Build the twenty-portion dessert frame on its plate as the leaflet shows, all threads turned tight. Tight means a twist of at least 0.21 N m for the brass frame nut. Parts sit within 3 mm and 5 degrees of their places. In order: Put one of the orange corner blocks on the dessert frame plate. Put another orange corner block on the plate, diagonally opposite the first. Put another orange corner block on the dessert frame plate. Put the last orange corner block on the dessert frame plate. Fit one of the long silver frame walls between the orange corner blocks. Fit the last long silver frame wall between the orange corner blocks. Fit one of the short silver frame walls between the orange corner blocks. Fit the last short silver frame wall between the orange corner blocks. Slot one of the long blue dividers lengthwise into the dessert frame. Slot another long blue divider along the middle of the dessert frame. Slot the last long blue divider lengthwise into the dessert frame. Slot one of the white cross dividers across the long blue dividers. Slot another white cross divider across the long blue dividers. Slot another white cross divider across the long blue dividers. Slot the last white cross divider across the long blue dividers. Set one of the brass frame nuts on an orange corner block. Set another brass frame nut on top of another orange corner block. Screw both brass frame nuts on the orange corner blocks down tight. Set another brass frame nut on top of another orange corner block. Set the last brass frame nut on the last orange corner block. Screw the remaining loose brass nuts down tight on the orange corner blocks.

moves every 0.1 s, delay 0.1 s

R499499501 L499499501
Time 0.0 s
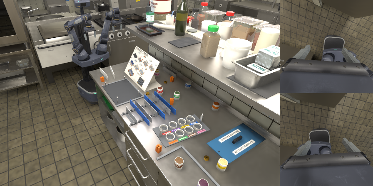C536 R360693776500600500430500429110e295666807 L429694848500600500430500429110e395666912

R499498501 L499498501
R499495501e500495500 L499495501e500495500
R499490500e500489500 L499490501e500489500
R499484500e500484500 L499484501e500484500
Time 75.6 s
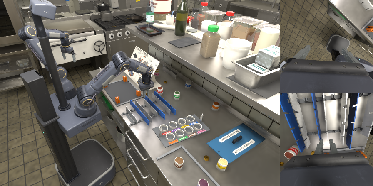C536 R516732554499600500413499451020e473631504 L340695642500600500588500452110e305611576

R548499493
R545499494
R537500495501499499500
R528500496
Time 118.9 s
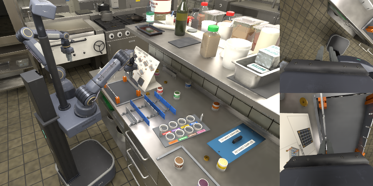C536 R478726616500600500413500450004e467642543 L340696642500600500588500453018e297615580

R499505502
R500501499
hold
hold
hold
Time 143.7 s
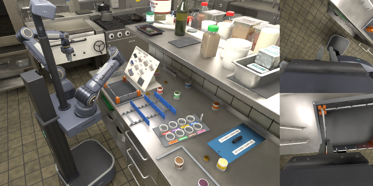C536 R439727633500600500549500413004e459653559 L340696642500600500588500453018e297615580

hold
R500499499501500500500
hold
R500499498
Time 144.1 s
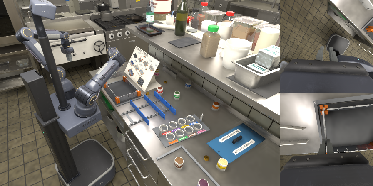C536 R439728634500600500550500413004e459653559 L340696642500600500588500453018e297615580

hold
hold
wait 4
R501503499
R501507500
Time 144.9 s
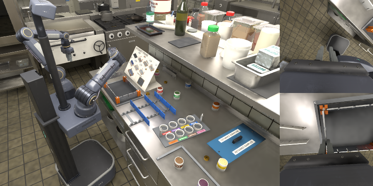C536 R439728634500600500550500413004e459653559 L340696642500600500588500453018e297615580

R501508500499500501500
R500507499
R500507498500500500500
R500507498
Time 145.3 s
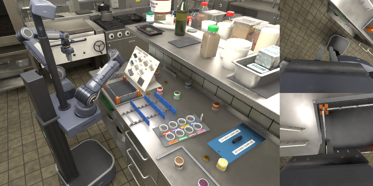C536 R439732634500600499550500413004e459655560 L340696642500600500588500453018e297615580

R500508499
R500509499
R500512499
R500514498
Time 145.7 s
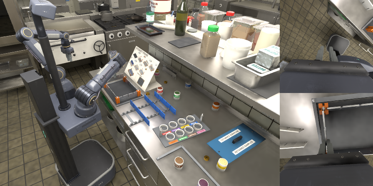C536 R439737634500600499550500413004e459657561 L340696642500600500588500453018e297615580

R500514498
R500514499
R500512499
R500508499
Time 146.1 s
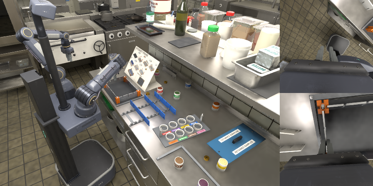C536 R439743634500600499550500413004e460660562 L340696642500600500588500453018e297615580

R500506498e503507501
R500505498
hold
hold
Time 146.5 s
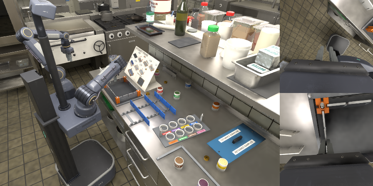C536 R439746634500600500550500413004e460661563 L340696642500600500588500453018e297615580

R500500499500500500514
hold
hold
hold
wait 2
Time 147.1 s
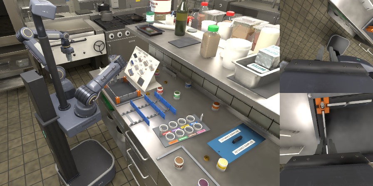C536 R439746634500600499550500413018e460662563 L340696642500600500588500453018e297615580

R500497499
R500490499
R500481498
R503471496501498500503
R508466492501496500500
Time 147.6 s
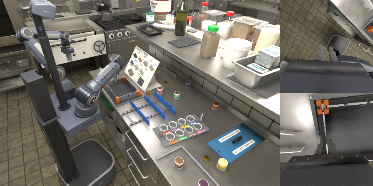C536 R440740634500600500550500414018e460657561 L340696642500600500588500453018e297615580

R522474483500491500500
R535488475500486500500e524494474
R541497470500484500500e528498470
R542499468500483500500e525497468
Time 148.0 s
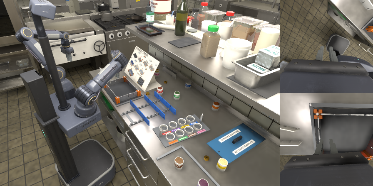C536 R451731626500600501563500423021e469653550 L340696642500600500588500453018e297615580

R542499468500482500500e523498468
R542499469500482500500e521500469
R543500469500482500500e519501469
R542500469499483500500e516502470
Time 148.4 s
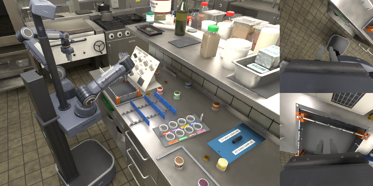C536 R469731612500600501582500443021e478652535 L340696642500600500588500453018e297615580

R542500469499483500500e514502470
R541500469500483500500e513503471 L500499499
R543499468500482499500e512504470
R543499468500482499500
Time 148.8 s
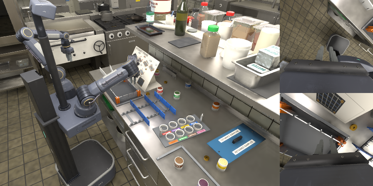C536 R488732599500600500594500466021e484653521 L340696642500600500588500453018e297615580

R541500470500483500500
R541500470500483500500
R542500469500482500500
R541499470500482500500e507510479
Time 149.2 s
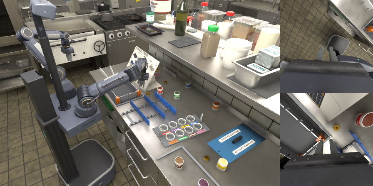C536 R507732586500600500600500492021e487655511 L340696642500600500588500453018e297615580

R541499470500483499500e507511481
R541500470500483499500e505510484
R542500469500482500500e504510487
R540500470500483500500e504511490
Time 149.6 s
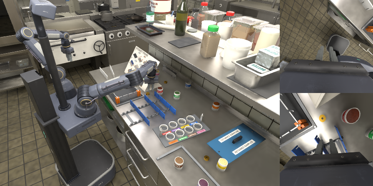C536 R525732572500600500598500519021e490660503 L341696642500600500588500453018e297615580

R539500471500484499500e505512493
R535500474500485499500
R530499478500487499500
R523499482500489500500
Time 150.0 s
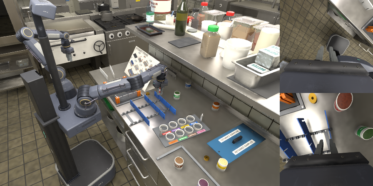C536 R542732560500600500591500541021e492665501 L341696642500600500588500453018e297615580

R516499488500493500500
R511499491500496499500
R505500496500498499500
hold
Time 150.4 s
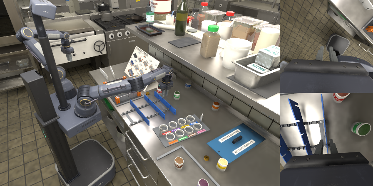C536 R549732556500600500587500550021e492666502 L341696642500600500588500453018e297615580

R499499500
hold
R499499499
hold
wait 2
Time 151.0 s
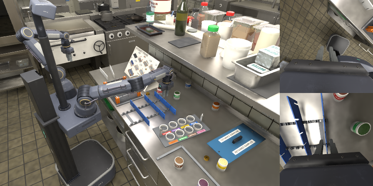C536 R549732556500600500586500550021e492666502 L341696642500600500588500453018e297615580

hold
hold
R498499500
hold
R499498500
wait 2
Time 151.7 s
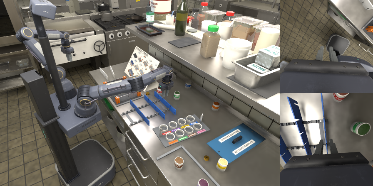C536 R548732556500600500586500550021e492666502 L341696642500600500588500453018e297615580

R499509498
R499518496
R499524497
R499524499
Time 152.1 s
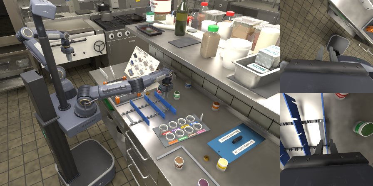C536 R548739555500600500586500550021e493669501 L341696642500600500588500453018e297615580

R498520499e504513500
R499514499
R499507500
R499502500
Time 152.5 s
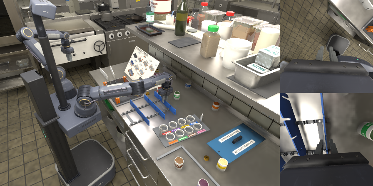C536 R548746555500600500587500550021e493673500 L341696642500600500588500453018e297615580

hold
R499499499500500500479
hold
hold
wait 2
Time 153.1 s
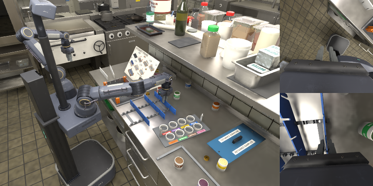C536 R548746555500600500587500550004e493673500 L341696642500600500588500453018e297615580

hold
hold
hold
R499490500
R499479500
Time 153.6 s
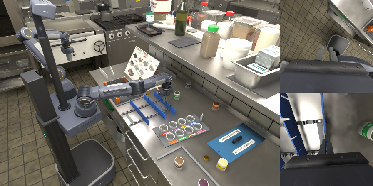C536 R548744555500600500587500550003e493672500 L341696642500600500588500453018e297615580

R499468500
R498462500
R490462506
R481468512e495483500
